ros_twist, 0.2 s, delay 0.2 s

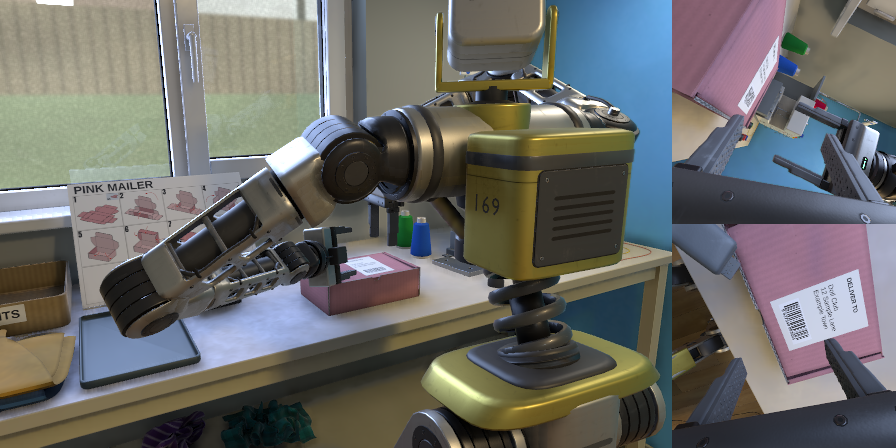R 420 -34 151, 0 0 -100, 100 -3 0, 79. L 393 64 134, 58 -80 -15, 24 -1 97, 78. Base. Camera -527 468 420, 90 -37 -22, -39 -92 -2

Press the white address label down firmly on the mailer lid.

right_twist: {linear: {x: 0.007, y: -0.120, z: 0.099}, angular: {x: 0.00, y: 0.00, z: 0.00}}
right_gripper: {position: 0.110}
left_twist: {linear: {x: -0.042, y: 0.059, z: 0.081}, angular: {x: 0.00, y: 0.00, z: 0.00}}
left_gripper: {position: 0.110}
cmd_vel: {linear: {x: 0.000, y: 0.000}, angular: {z: 0.00}}
